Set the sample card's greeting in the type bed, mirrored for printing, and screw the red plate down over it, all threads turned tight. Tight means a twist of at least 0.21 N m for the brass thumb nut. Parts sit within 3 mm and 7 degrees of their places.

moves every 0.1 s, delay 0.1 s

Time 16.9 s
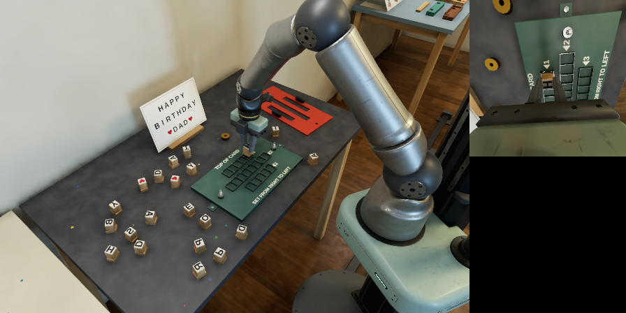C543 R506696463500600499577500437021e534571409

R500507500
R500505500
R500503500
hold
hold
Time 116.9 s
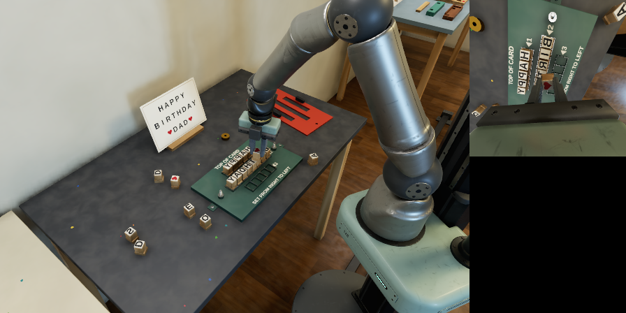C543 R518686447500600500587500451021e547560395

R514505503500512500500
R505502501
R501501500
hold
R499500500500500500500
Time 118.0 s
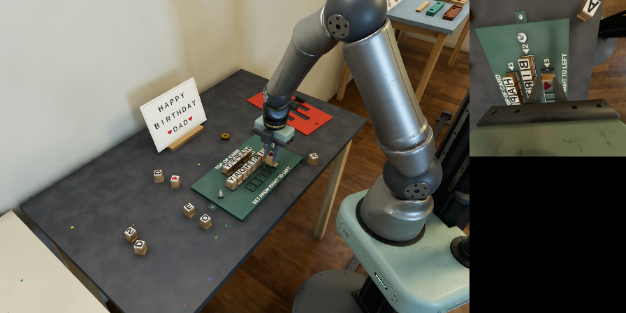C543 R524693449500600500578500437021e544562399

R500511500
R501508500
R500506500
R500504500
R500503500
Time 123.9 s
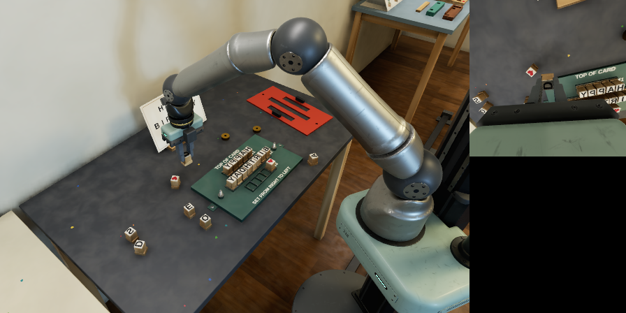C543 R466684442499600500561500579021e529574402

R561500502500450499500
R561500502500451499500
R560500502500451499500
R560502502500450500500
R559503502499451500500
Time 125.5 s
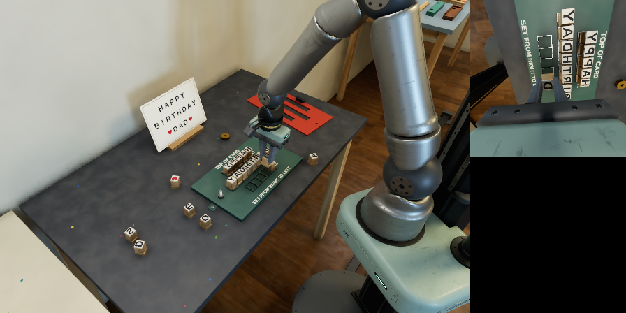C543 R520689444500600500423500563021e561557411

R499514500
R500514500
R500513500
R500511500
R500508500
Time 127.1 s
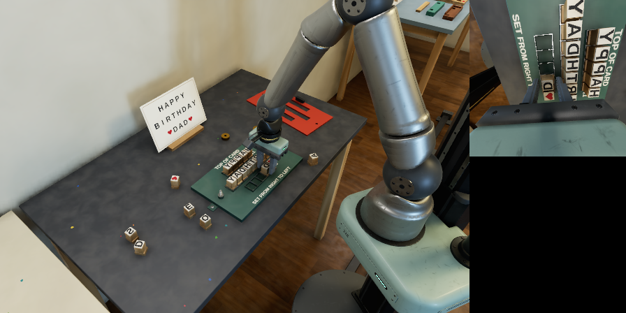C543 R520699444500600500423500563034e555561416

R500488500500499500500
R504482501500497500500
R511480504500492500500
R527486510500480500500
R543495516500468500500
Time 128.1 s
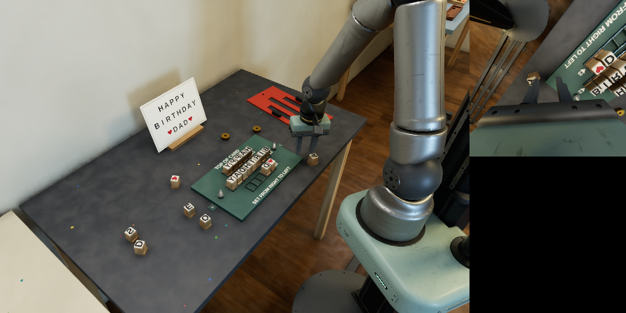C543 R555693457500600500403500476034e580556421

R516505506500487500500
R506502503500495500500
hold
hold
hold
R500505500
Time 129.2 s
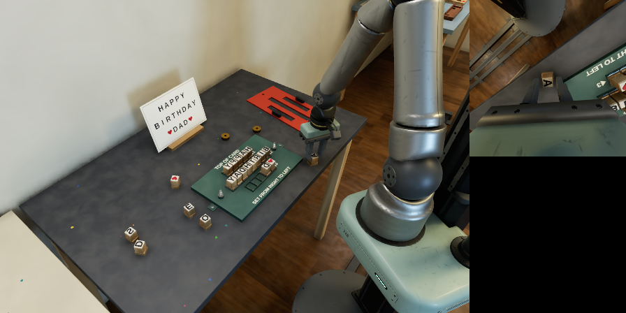C543 R560701459500600500406500465034e582560429

R500504500e501502505
Re502502503
R500501500
hold
hold
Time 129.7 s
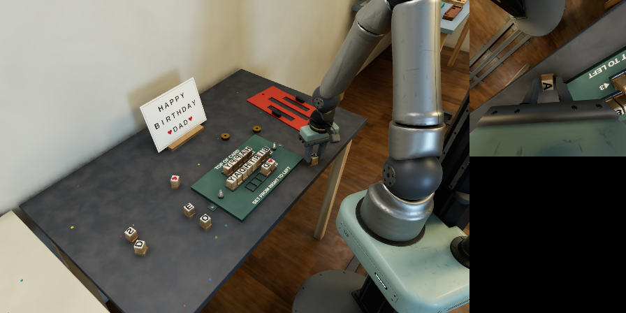C543 R560702459500600500406500465034e583560431

R500500500500500500466
hold
hold
hold
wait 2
R497495499500502500500
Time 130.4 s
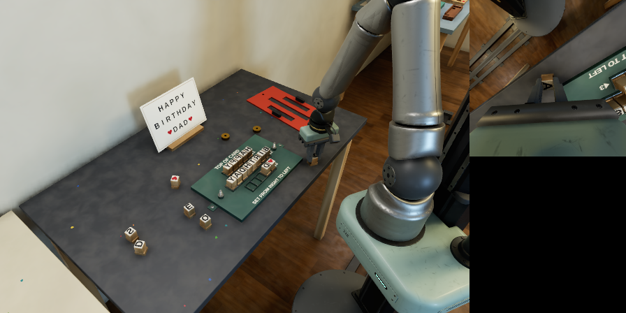C543 R560702459500600500406500465021e583560431

R492488496500505500500
R480475491500514500500
R467464486500523500500
R455464480500530500500
R448472477500535500500
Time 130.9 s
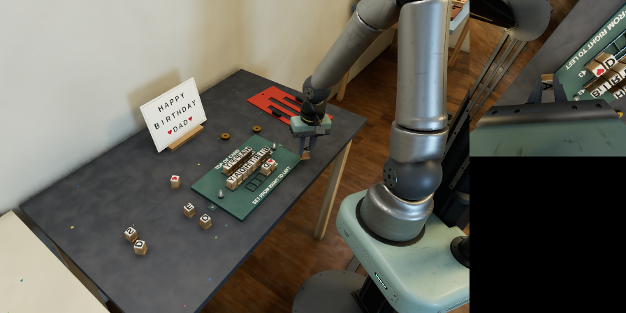C543 R545688452500600500400500498021e580554416

R446487476499537500500
R446500476499537500500
R453508479500533500500
R461510483500527501500
R476508490500517501500
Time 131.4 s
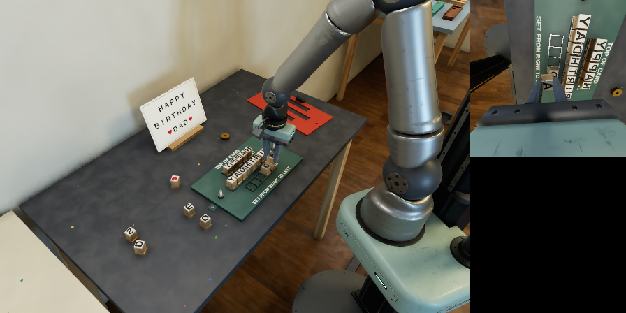C543 R519687440500600500418501558021e565556413

R488505495500508500500
R496502498500503500500
hold
hold
hold
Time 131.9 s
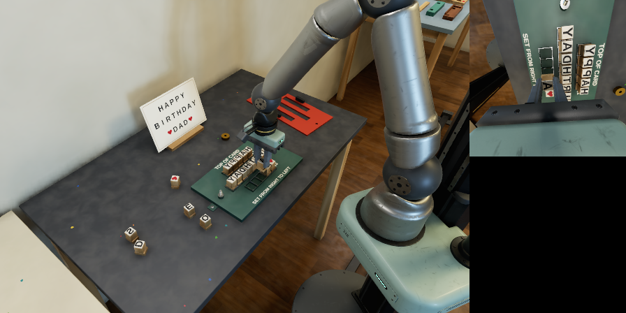C543 R516689439500600499423501564021e563557413

R499505500
R499510499
R499514499
R500515500500500501500
R500513500
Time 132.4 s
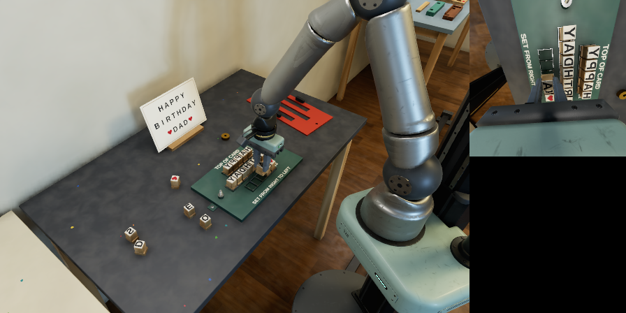C543 R515694439500600499423500564021e559559416

R501510500
R500508500
R500506500
R500504500
R500503500
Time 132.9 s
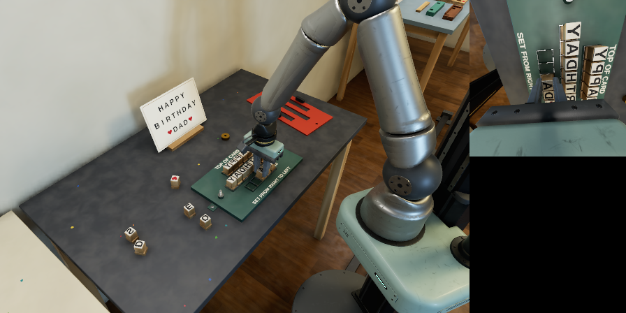C543 R516698439500600499423500564021e556561418

hold
hold
hold
R500500500500501500513
hold
hold
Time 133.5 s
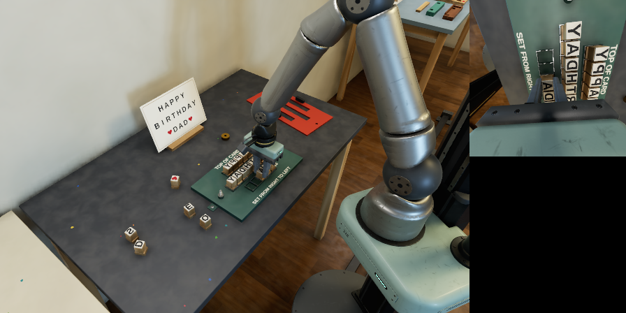C543 R515699439500600499423500564034e556561418

hold
R500497500
R500491500
R495481496500504500500
R486471490500512500500
R474472481500523500500
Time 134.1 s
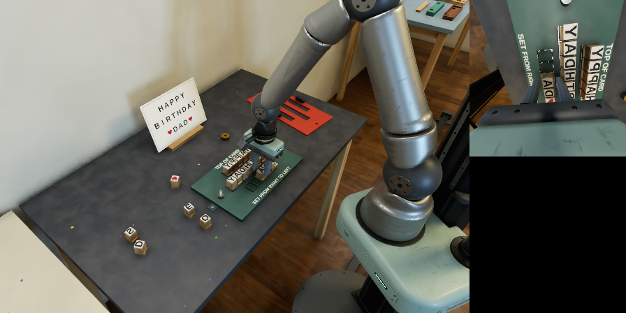C543 R514693437500600500427500568034e560558413

R463484471500534499500
R454494465499542499500
R450498462499546500500e471509483
R449499461500548500500e469511480
R449501461500548500500
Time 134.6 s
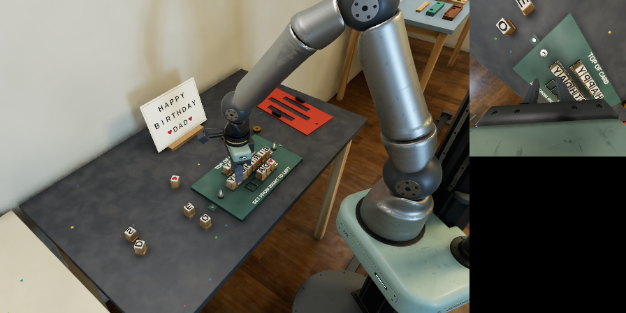C543 R491686420500600499491501600034e547561401

R448501461500548500500
R449500461500548500500
R449500461500548500500
R449500461500548500500
R449502462500548500500
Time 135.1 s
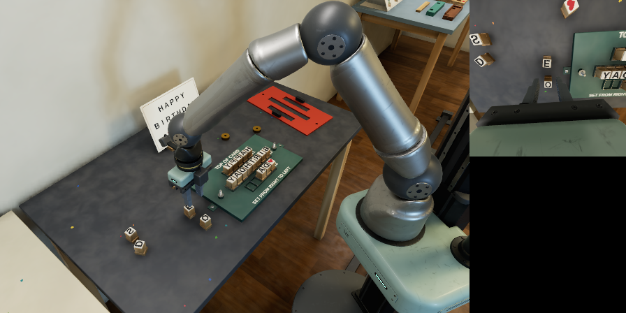C543 R462686398501600500573500568034e529571384

R449506461500548500500
R452512464500545501500
R458519469500539501500
R470519477500529501500
R483513488500516500500
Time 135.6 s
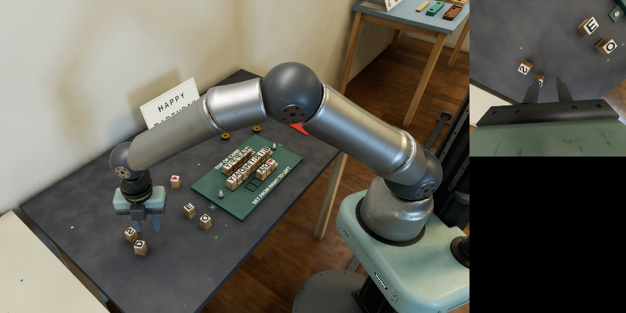C543 R437692378501600500600499493034e514590369

R493506496500507500500
hold
R500501500
R500500500500500501500
hold
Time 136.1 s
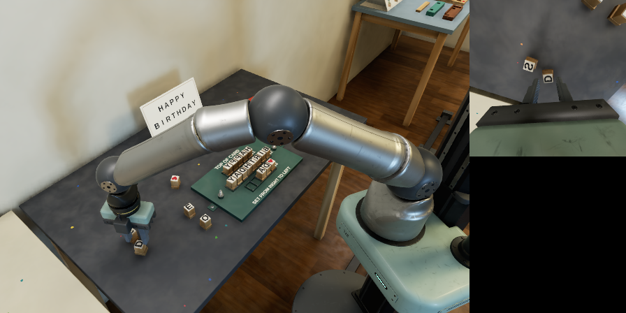C543 R434695376501600500598499482034e513592368

hold
R500505501
R501510501
R501513500
R500513500
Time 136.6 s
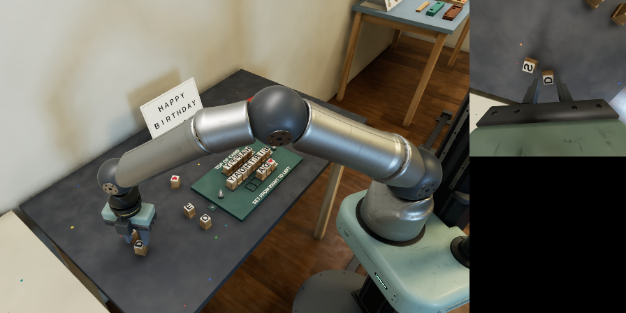C543 R434698376500600500598500482034e512594368

R500511500
R500507500
R500504500
hold
R500501500
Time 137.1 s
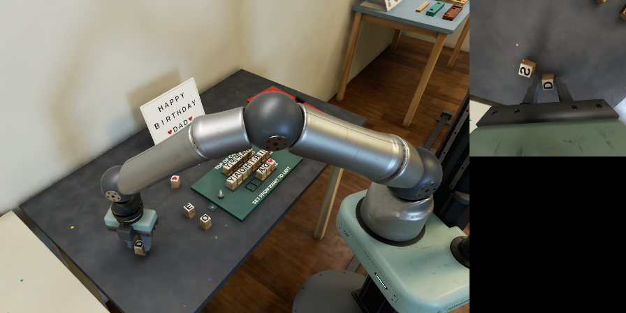C543 R434702376500600500598500482034e511596368

R500501500500500500466
hold
hold
hold
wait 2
R503494503500497500500
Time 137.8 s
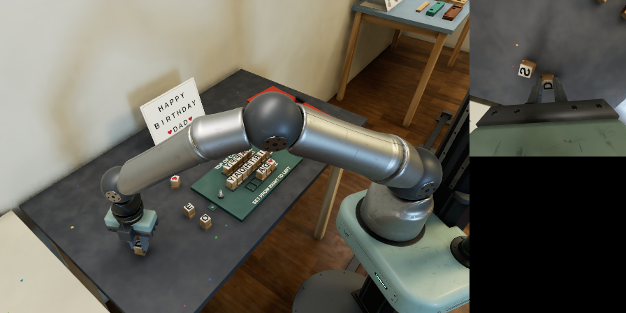C543 R434702376500600500598500482021e511596368

R509485507500491500500
R522470516500479500500
R534459524500468500500
R544463532500458500500
R549476537500452499500
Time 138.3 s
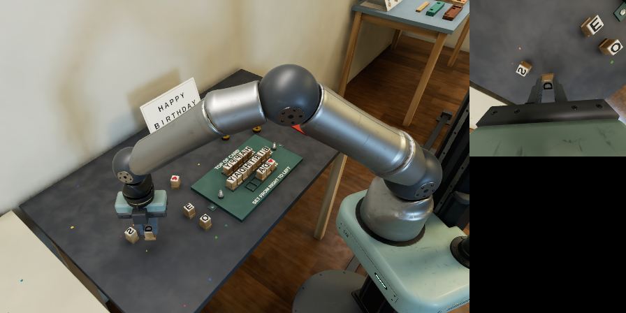C543 R446688385499600500598501521021e523577377

R552489539500450499500
R553497538500450499500
R552500538501449499500
R551500538501449499500
R552500538500449499500e533483531
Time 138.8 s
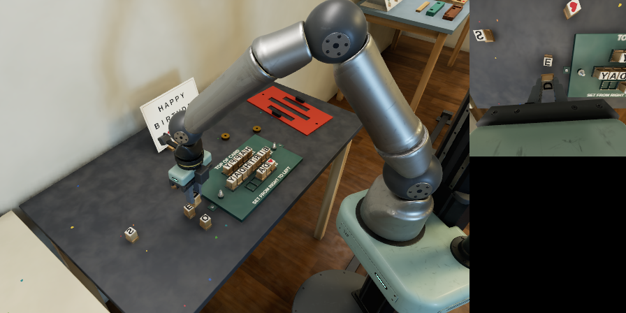C543 R474684406500600500539500592021e541563394

R552500538500450500500
R552501538500450500500
R550503537500450499500
R545508534500455499500
R538511528500462499500
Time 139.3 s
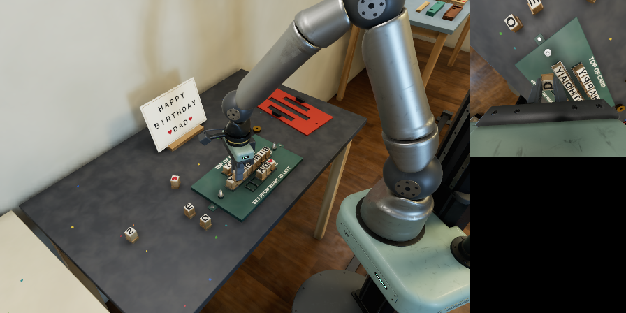C543 R502685427500600500448500585021e558557407

R525509518500474500500
R513505509500487500500
R505502504501495500500
hold
hold
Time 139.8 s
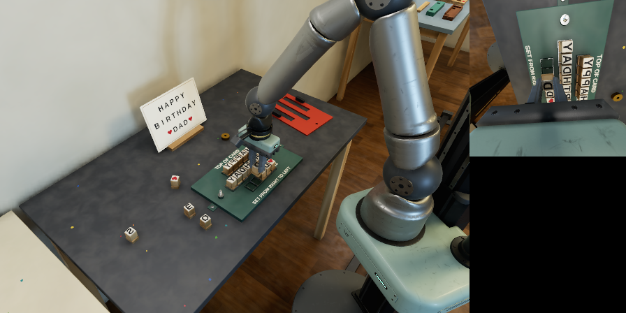C543 R512688434500600500423500563021e561557411

R500505500
R499511500
R499514500
R500514500
R500513500
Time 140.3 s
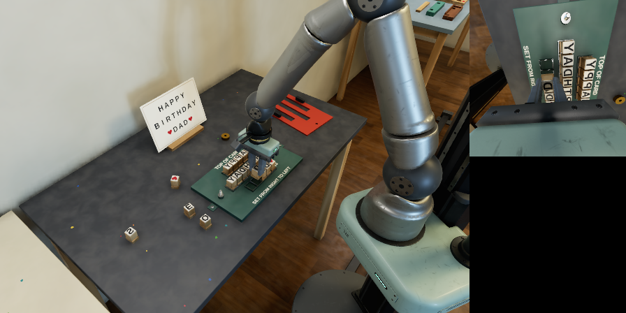C543 R512693434500600500423500564021e557559413

R500511500
R500508500
R500506500
R500504500
R500503500
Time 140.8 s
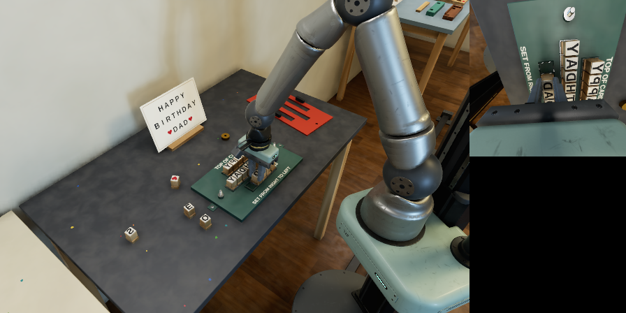C543 R512698434500600500423500564021e554561415

hold
hold
R500500500500500499513
hold
hold
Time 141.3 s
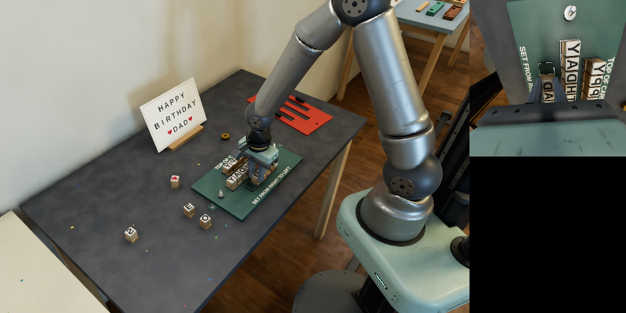C543 R512699434501600500423501564034e553562415

hold
hold
R500496500
R499491500
R497484500500501501500
R493480500500504501500
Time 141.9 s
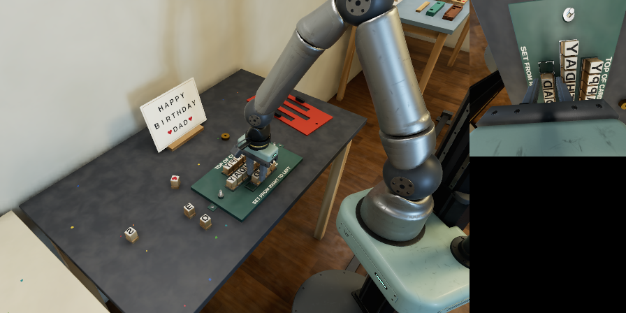C543 R511695434500600500423500564034e556560414

R481484500500510500500
R465493500500516499500
R452499500499523500500
R443500501500528500500
R439500501500530500500
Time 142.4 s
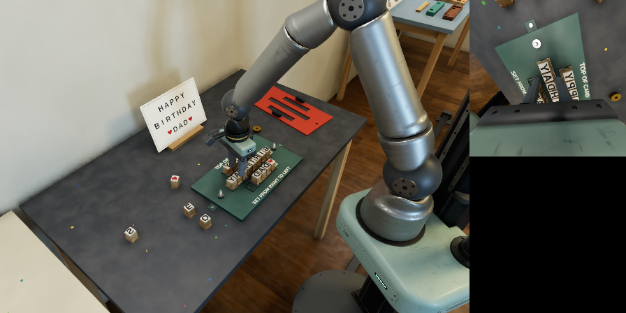C543 R490690434501600500450501587034e546564412

R437501500500530500500
R438502501500530501500
R440505501501529501500
R448508500501525500500
R457510500500521501500
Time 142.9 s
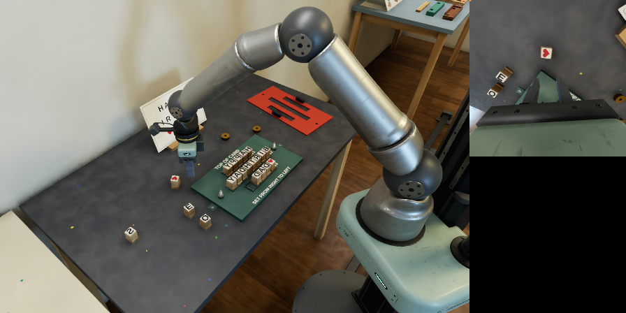C543 R458692434501600500503500600034e525580408

R473508501500514501500
R487505501500506501500
R496502500500502501500
R499500500
hold
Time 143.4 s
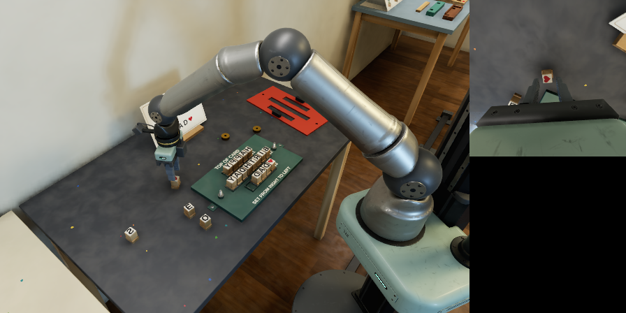C543 R450695434500600500516500599034e520585408

R500500500
R500501500
R500505500500499500500
R500509500
R500512500500499500500
R500514500
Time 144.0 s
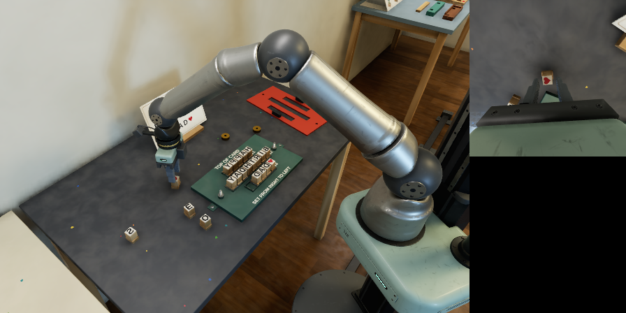C543 R450698434500600500515500599034e519587408

R500511500
R500507500
R500504500
R500503500
hold
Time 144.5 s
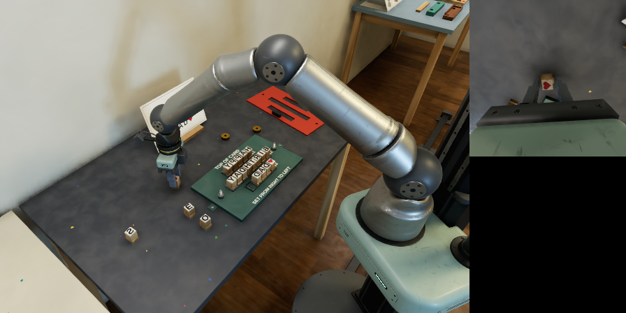C543 R450702434500600500515500599034e517589409

hold
R500500500500500500466
hold
hold
hold
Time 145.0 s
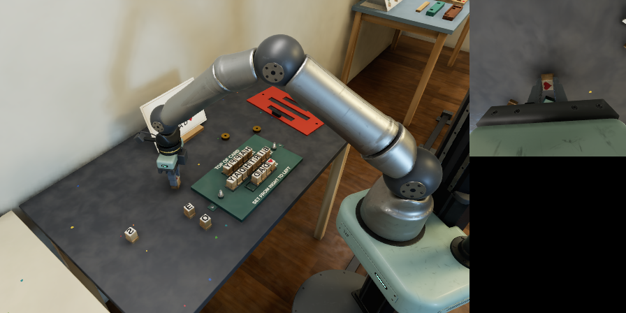C543 R450702434500600500515500599021e517589409

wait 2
R502494499500503500500
R507486499500508500500
R518472498500518500500
R529462498500529500500
R538464497500539499500
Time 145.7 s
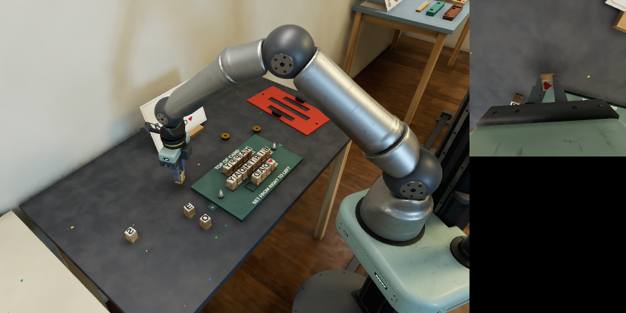C543 R457691433499600500541500591021e524579404

R543475496500545499500
R546487496500548499500
R547495496500548500500
R546500496500548500500
R546500496500548499500
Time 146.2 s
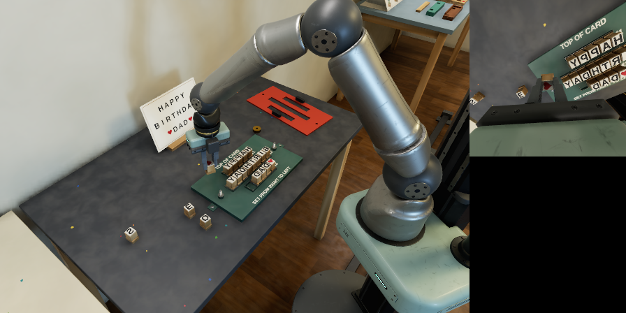C543 R482684431499600500597501524021e538565394

R546502496500548499500
R545504496500547500500
R540507496500542500500e515491495
R533510497499535500500
R521509499500523500500
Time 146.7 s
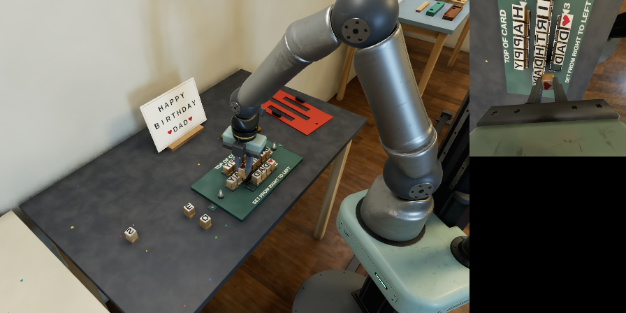C543 R505687429500600500584500445021e547559389

R511505499500512499500
R504502499500504499500
hold
hold
R500505501
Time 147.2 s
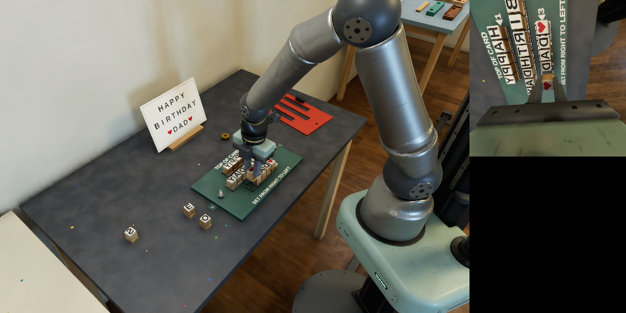C543 R508689429500600500577500437021e547559389

R500511501
R500514501
R501515500
R500513500
R500511500
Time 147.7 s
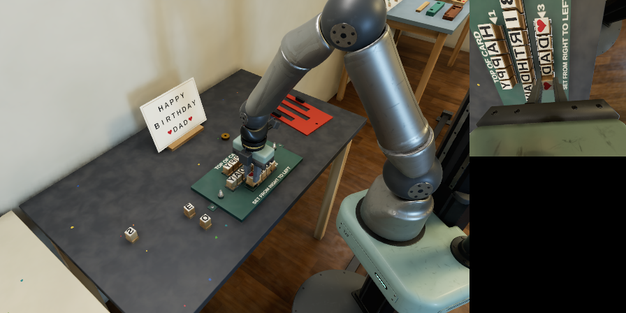C543 R508696429500600500577500437021e542562391

R500508500
R500506500
R500504500
R500503500
hold
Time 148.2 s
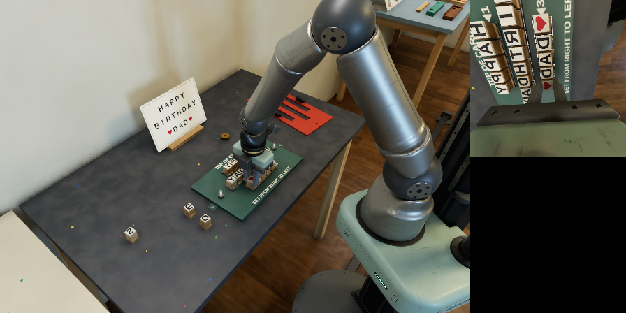C543 R508699430500600500577500437021e540564392

hold
R500501500500500500513
hold
R500500500
hold
R500499500
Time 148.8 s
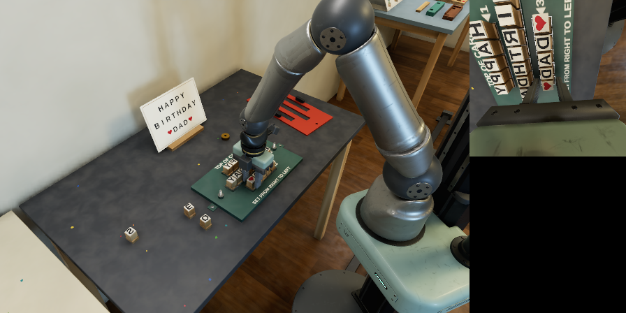C543 R508699429500600500577500437034e540564392

R500494500
R500487501
R501479503
R503475509
R507482524500501500500
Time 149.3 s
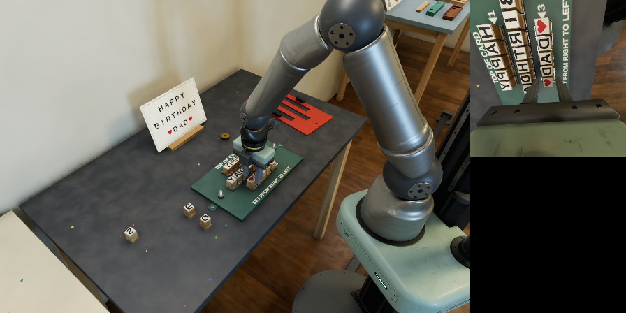C543 R508692431500600500578500437034e546560390

R511493540500502500520
R515499553500502500500
R518500560500502500500
R519500563500503500500
R519500563500503500500
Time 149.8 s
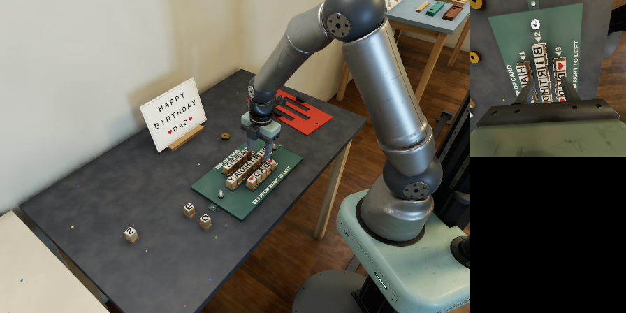C543 R516689457500600500575500434054e544563405

R519500563500503500500
R519501564
R519501564501502500500
R519501563501503500500
R519503563500503500500
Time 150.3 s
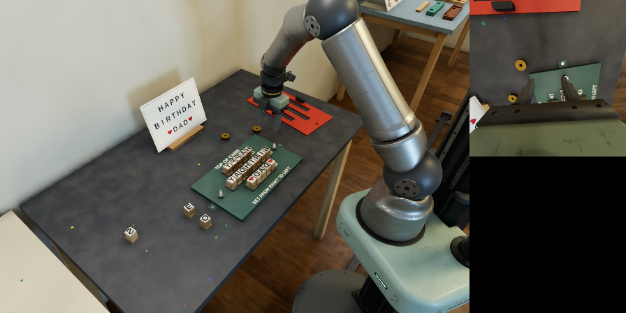C543 R526689492500600500572500430054e541574426

R518508562500503500500
R516515555
R514520546501502500500
R509517529
R504510514
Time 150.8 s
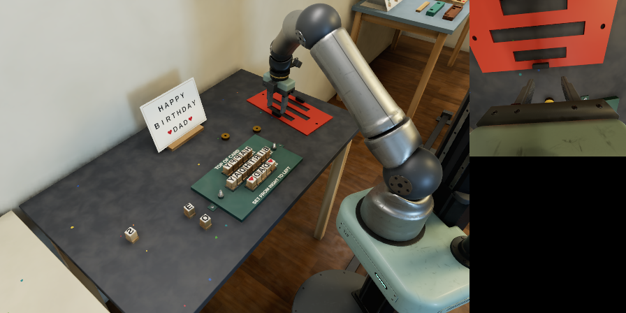C543 R535696522500600499568499427054e542590446

R500504505
hold
hold
R500499499
hold
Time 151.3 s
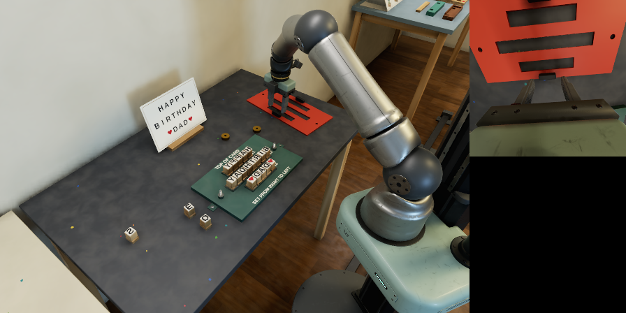C543 R535698524500600500568500427054e542591447

hold
R501505500
R501509501
R501512501
R501513501
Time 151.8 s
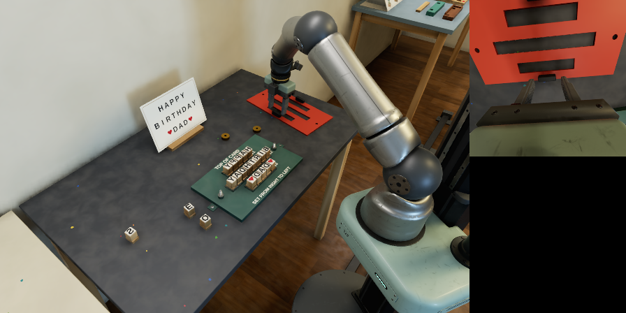C543 R536701524500600500568500427054e542593448

R501512500
R500508500
R500504500
R500502500
hold
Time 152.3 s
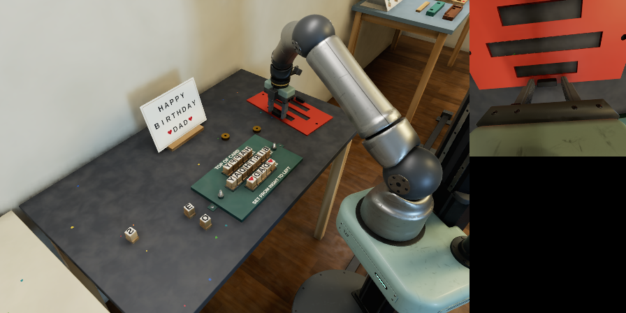C543 R536705524500600500568500427054e542595450

R500501500500500500460
R500501500500500500460
R500500500500500500460
R500500500500500500490
R500500500500500500490
R500500500500500500490
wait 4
R499495497500498500500
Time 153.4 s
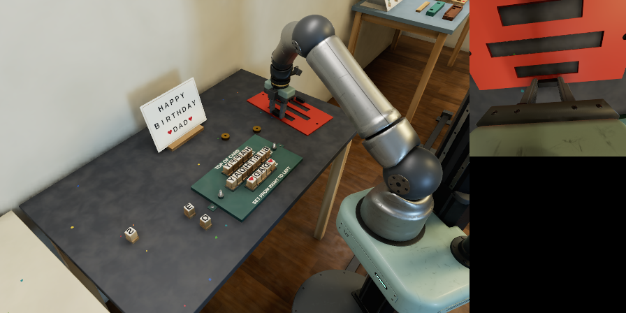C543 R536705524500600500568500427039e542595450

R498488491500496500500
R496476480500489500500
R494466468500482499500
R492464457500477499500
R491468450500473499500
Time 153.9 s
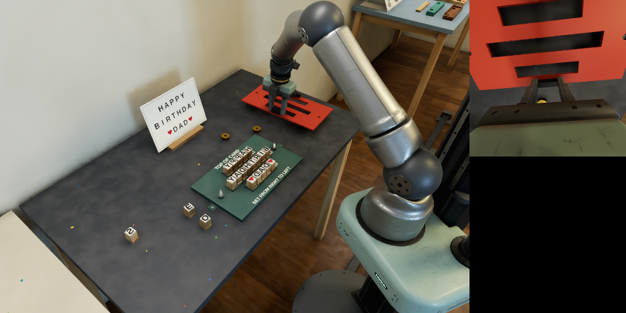C543 R533692510500600500585500447039e544580438

R491479448500471500500
R492490448500472500500
R491497448499472499500
R491499447499472499500
R491500448500472500500
